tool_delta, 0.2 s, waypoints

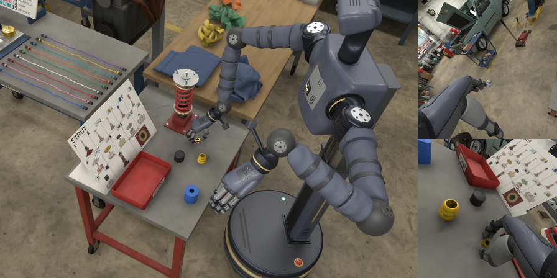R 122 1498 1278, 0 100 -1, -96 -1 -28, 30, tips 15 26 124, 23 68 126, 6 72 125, -10 41 60, -22 41 54. L 172 961 625, 0 100 0, 87 0 50, 96, tips 15 12 123, 21 -106 124, 4 -106 125, -13 -107 122, -28 -104 102. Base. Camera 1512, 9 76 65, 99 -11 0

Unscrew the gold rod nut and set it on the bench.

R500499500500500499510t500492501i500502499m500500500r500498503l500499504 L501500500 B500500500
